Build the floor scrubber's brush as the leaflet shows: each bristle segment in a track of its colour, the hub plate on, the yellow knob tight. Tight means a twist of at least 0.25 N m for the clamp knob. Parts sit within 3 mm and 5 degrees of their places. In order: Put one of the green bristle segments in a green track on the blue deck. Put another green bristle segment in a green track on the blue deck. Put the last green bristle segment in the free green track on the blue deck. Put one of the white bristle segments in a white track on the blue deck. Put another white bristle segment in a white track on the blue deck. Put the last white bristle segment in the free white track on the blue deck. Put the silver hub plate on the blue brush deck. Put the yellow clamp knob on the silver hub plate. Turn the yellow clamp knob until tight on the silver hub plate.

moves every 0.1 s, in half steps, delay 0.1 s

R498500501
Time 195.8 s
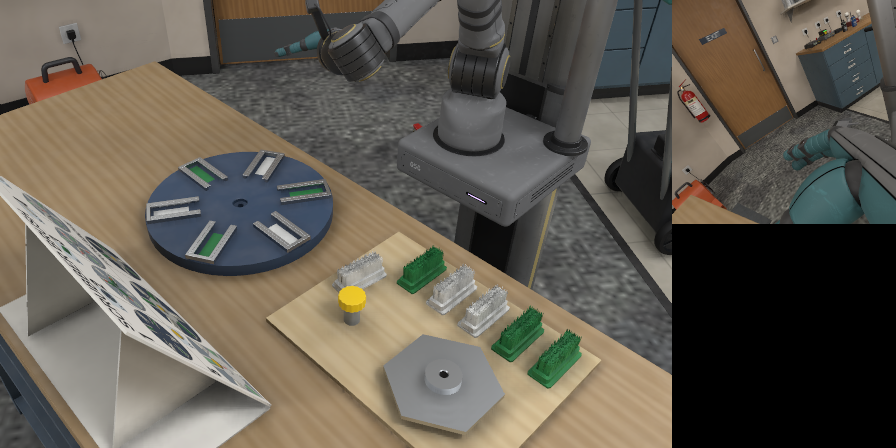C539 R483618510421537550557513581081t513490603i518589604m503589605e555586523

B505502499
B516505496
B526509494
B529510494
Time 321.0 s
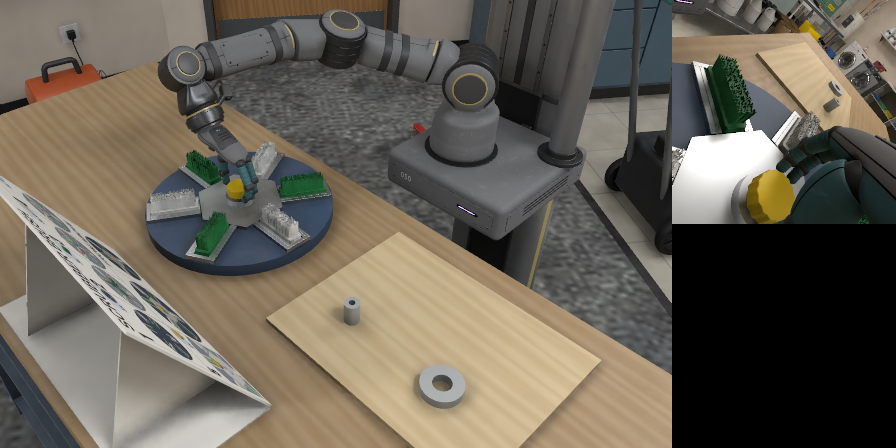C539 R455669481499600499572500431051t513508604i518571605m503571605e500628541

hold
R502500499502498499500
hold
hold
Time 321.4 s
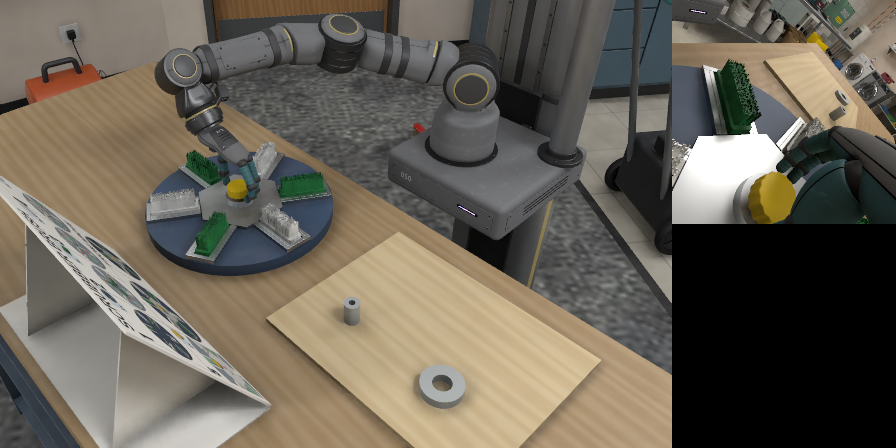C539 R456669481500600500575500434051t513508604i518571605m503571605e499629538

hold
Rt500506500i500495500m500495500
Rt500511500i500489500m500489500
Rt500503500i500496500m500496500
Rt501514498i499492499m501496499
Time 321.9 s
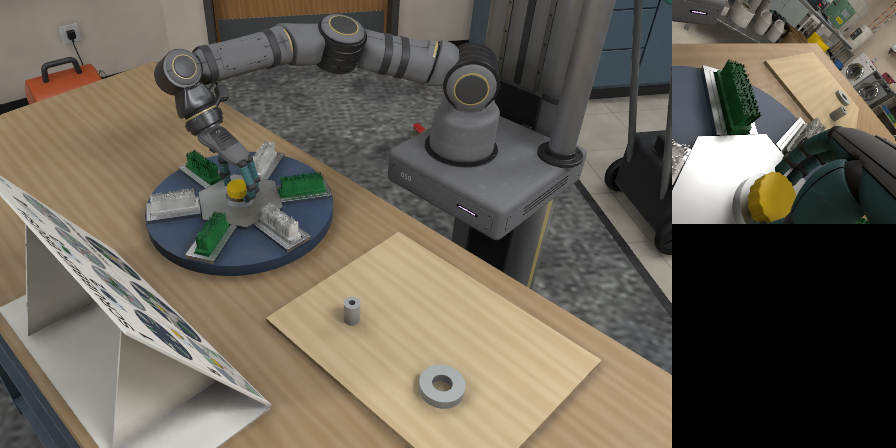C539 R456669481500600500575500434041t513513604i518566605m503566605e499629538

R500498500t502527492i499485496m501494497
Rt503533488i499481494m500491497
Rt503534487i500479494m500491498
Rt504535486i500478493m500491498
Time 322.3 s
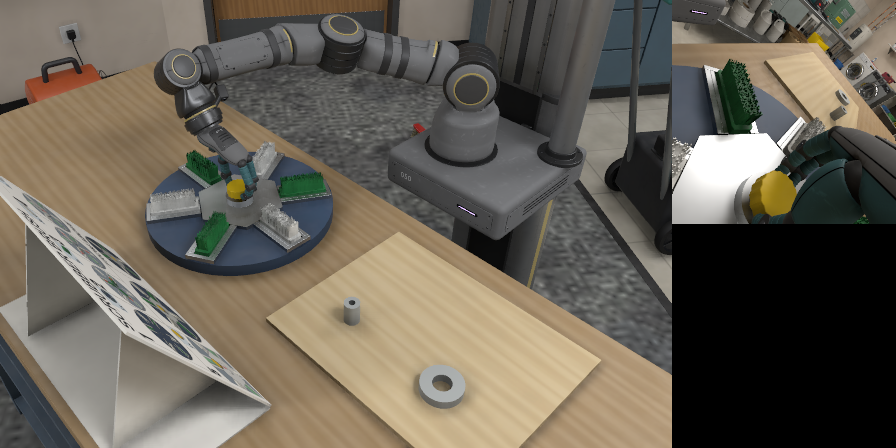C539 R456669481500600500575500434033t513517604i517562605m503562604e499629538

R500500497500520500500
R500500497501560502500t503533486e511484579
R502500499501600502500t503531488i498480494m501492498
R502498499500626500500t503529490i498481495m501493498
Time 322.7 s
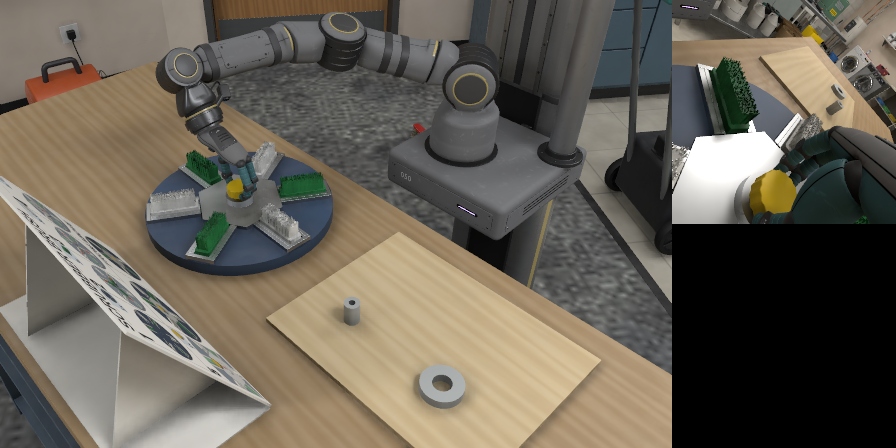C539 R455669481500600501568500427032t513518604i519562605m503562604e500628541

R502498499498636501500t503527491i498482495
R502500499497640500500t503526491i498483495m500494498
R502500499497640500500t502523493i498485497m500495499
R502500499497640500500t502522494i499486497
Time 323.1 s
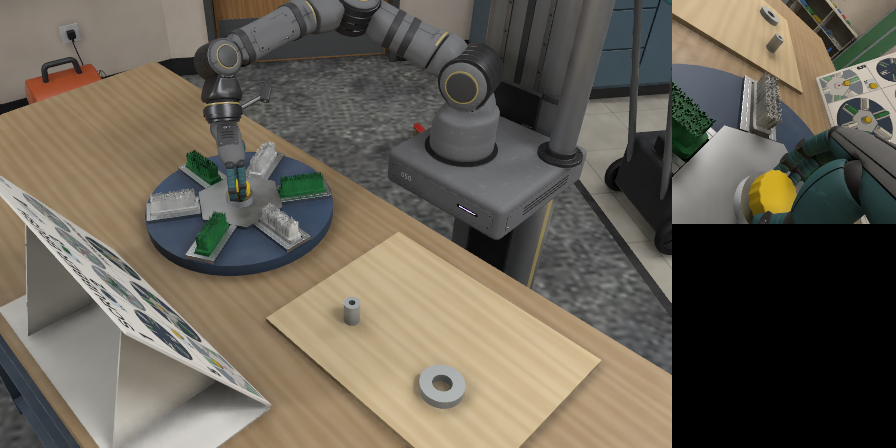C539 R456669481500600502505502400032t513518604i519562605m504562604e508617560

R502502499498640501500
R502504499500642500500t503523493
R500504500500640503500t504524492i498485496e607392343
R498500501500640503500t506527491i498483495m500493498
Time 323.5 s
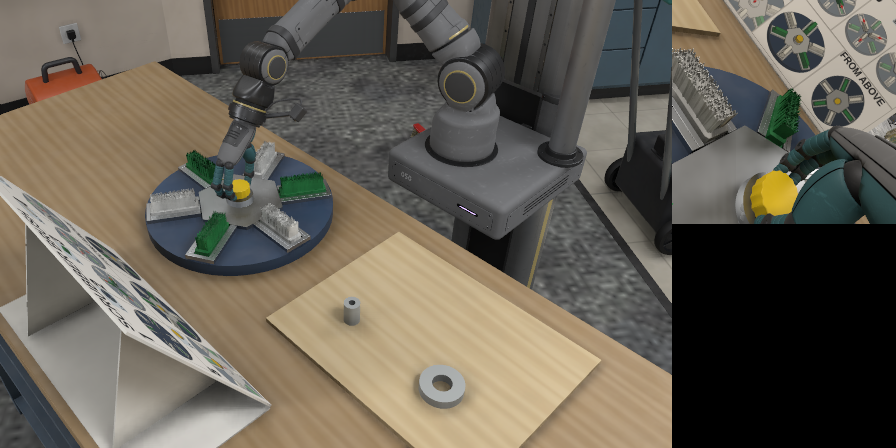C539 R456670481502600502428503431032t510518604i519563605m503563605e528590545

R497496502498638504500t507531488i498478493m500490497
R496496501499640506500t507532488i499476493m501488497
R496496501501642504500
R496496501504642505500t504532487m501489497
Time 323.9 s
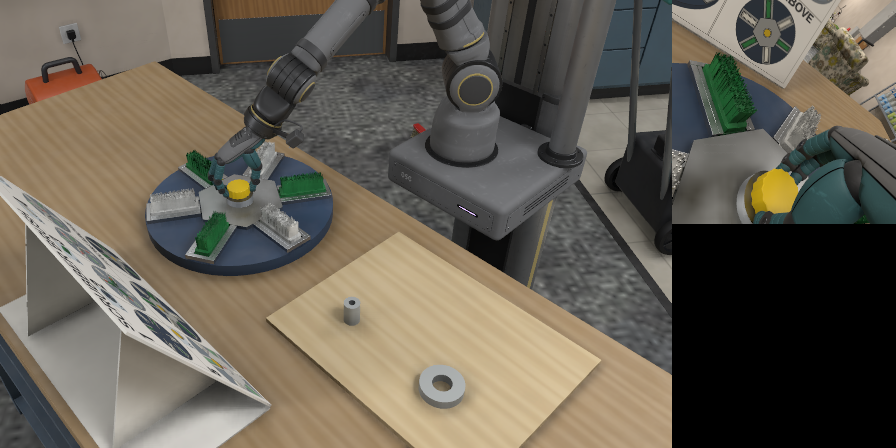C539 R456670481502600500400502498032t514519604i518564605m503563604e534587528

R497498500504642505500e442550429
R498498501504642502500t503530488i498479494m500492497
R498498501504642502500t503529490i498480495
R498498501503642500500t503527491i499482495m500493498
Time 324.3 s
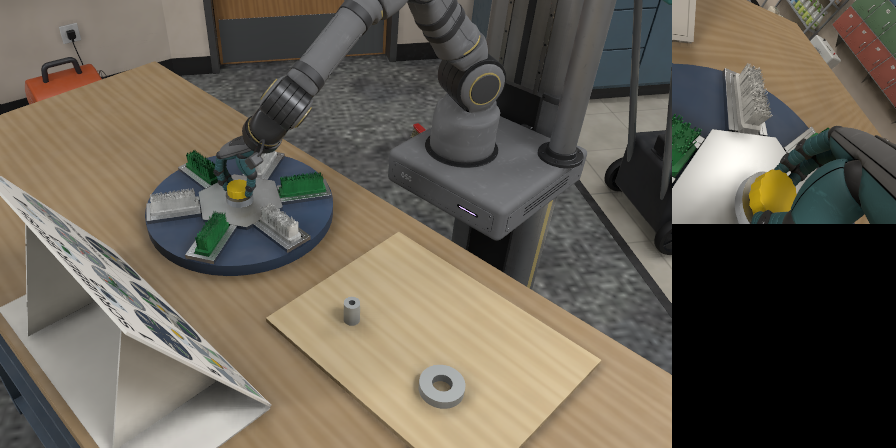C539 R456670481501600499427501569032t514518604i518563605m503562604e525596517

R501498502503626500500t502526491m501494498
R501498502503586500500t502525492i499484496
R501498502503546500500i499485496m501495498
Rt503524492
